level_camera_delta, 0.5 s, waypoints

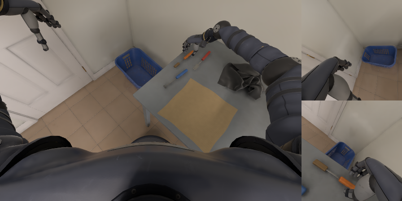R 238 556 575, 0 100 0, -71 0 70, 33, tips 15 24 124, 21 71 125, 4 73 125, -13 73 121, -28 75 109. L -357 290 385, 0 100 0, 0 0 -100, 96, tips 15 12 123, 21 -106 124, 4 -106 125, -13 -107 122, -28 -104 102. Base. Head 0 66. Camera 598, 0 91 41, 100 0 0

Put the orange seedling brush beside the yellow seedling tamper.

R499525501500500500501t500498500i500500500m500499500r500499500l500500500 L500500500
